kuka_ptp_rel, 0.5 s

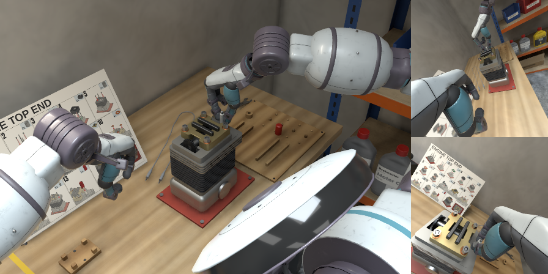R joints 11 102 41 124 85 -68 40, 636 -383 1041, 0 0 -100, 100 8 0, 0, tips 21 44 153, 24 71 156, 9 55 88. L joints 133 39 -76 119 90 -69 23, 617 -44 1047, 1 0 -100, -49 87 0, 12, tips 24 -35 134, 26 -81 136, 9 -54 93. Torso joints 290. Base. Camera -30 322 1786, 55 -53 -65, -70 -71 -1

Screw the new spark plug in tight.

R: PTP_REL {A1 -0.03, A2 -0.02, A3 -0.02, A4 -0.05, A5 0.01, A6 0.03, A7 -0.06}
R: GRIP(0.7)
R: SET_thumb({thumb_x -11.8, thumb_y -1.2, thumb_z 0.2})
R: SET_index({index_x 10.0, index_y 0.7, index_z 0.0})
L: PTP_REL {A1 0.00, A2 -0.06, A3 -0.02, A4 -0.06, A5 -0.02, A6 -0.01, A7 0.00}
